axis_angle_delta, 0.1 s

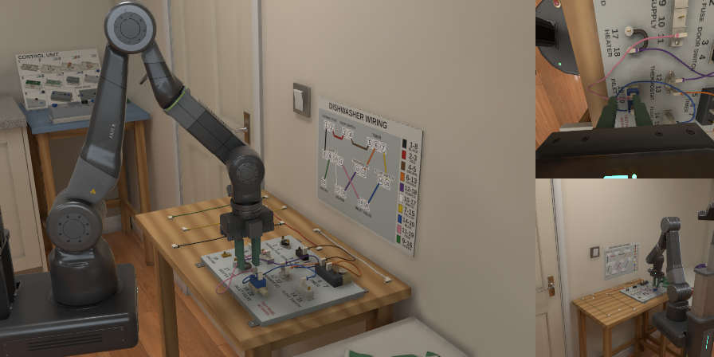R 424 -81 80, 0 0 -100, 96 27 0, 26. Base. Camera 215 -1306 723, 19 92 -34, 98 -21 -1

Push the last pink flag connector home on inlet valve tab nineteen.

position: 1.8 1.6 1.2; rotation: -0.22 -0.06 0.97 8.2
base: 0.0 0.0 0.0
